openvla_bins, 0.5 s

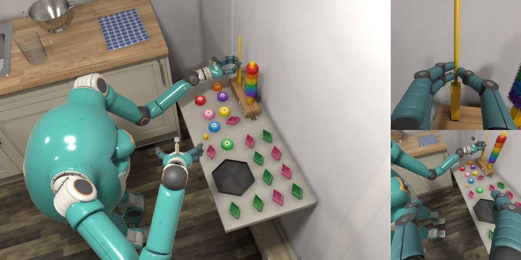R -54 67 1214, 1 -28 96, 100 -4 -2, 126, tips 0 -75 146, 12 74 147, -12 74 147. L 203 -325 1718, 93 -35 14, 36 73 -58, 1, tips 0 10 145, 12 -9 147, -12 -8 146. Base. Camera 1349, -7 -62 -78

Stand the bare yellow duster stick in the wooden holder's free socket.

128 128 128 128 128 128 255 128 128 128 128 128 128 128 128 128 127 123 121 125 125 129 0 128 128 128 128 128 128 128 128 128 128 128 128
